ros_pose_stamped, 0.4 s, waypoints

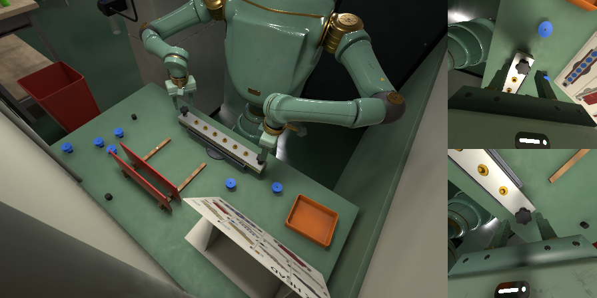R 365 -229 994, 1 0 -100, 77 -64 1, 54. L 429 172 1012, 0 0 -100, 100 4 0, 54. Base. Camera 910 245 1657, -52 -26 -81, -48 88 2
right_pose: {position: {x: 0.3650, y: -0.2288, z: 0.9941}, orientation: {x: 0.905, y: 0.426, z: 0.006, w: 0.001}}
right_gripper: {position: 0.0542}
left_pose: {position: {x: 0.4288, y: 0.1721, z: 1.0117}, orientation: {x: 0.694, y: 0.719, z: 0.001, w: 0.002}}
left_gripper: {position: 0.0544}
base: {forward: 0.0000, left: 0.0000, turn_left: 0.000}

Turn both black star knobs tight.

right_pose: {position: {x: 0.3651, y: -0.2292, z: 0.9944}, orientation: {x: 0.907, y: 0.421, z: 0.006, w: 0.002}}
left_pose: {position: {x: 0.4341, y: 0.1657, z: 1.0034}, orientation: {x: 0.497, y: 0.868, z: 0.001, w: 0.001}}
